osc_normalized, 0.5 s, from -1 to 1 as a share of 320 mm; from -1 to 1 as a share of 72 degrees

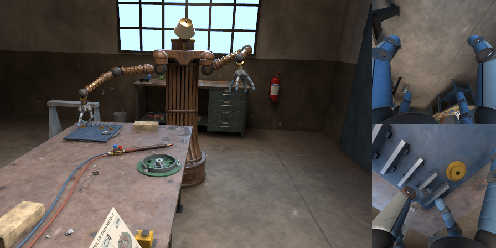R 347 -947 801, 0 0 -100, -17 -98 0, 16, tips 0 -18 179, 146 0 158, 0 18 179, -146 0 158. L 549 479 1163, 32 4 -95, -75 62 -23, 195, tips 0 110 179, 110 0 179, 0 -110 179, -110 0 179. Base. Camera 2769 -215 1571, -95 9 -31, 9 100 3

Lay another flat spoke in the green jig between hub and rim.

[0.000, 0.000, 0.000, 0.000, 0.000, 0.000, 1.00, 0.000, 0.022, 0.000, 0.000, 0.000, 0.000, 0.000, -0.027, 0.003, 0.000, 0.000, 0.000, 0.000, 0.000, 0.000, 0.000, 0.000, 0.000, -1.00, 0.000, 0.000, 0.000, 0.000, 0.000, 0.000, 0.000, 0.000, 0.000, 0.000, 0.000, 0.000, 0.000, 0.000, 0.000]
